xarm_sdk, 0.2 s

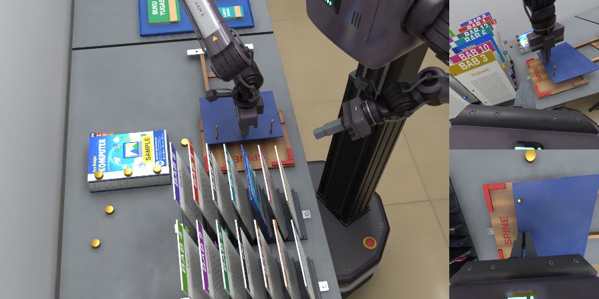R 280 -119 75, 0 1 -100, -47 -88 0, 5. L 183 55 173, 75 -43 -51, -63 -69 -36, 0. Base. Camera 852 582 1252, -34 -47 -82, -81 58 0
right.set_servo_cartesian([279.9, -118.5, 75.3, -179.7, 0.3, -28.0])
right.set_gripper_position(35)
left.set_servo_cartesian([183.1, 55.4, 172.5, -144.9, -51.8, -71.6])
left.set_gripper_position(0)
base.move(0.0, 0.0, 0.0)

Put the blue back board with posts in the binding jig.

right.set_servo_cartesian([297.4, -75.7, 73.8, -179.4, 0.2, -28.0])
right.set_gripper_position(0)
left.set_servo_cartesian([183.2, 55.7, 172.5, -144.9, -51.8, -71.7])
base.move(-0.1, 0.1, 0.0)
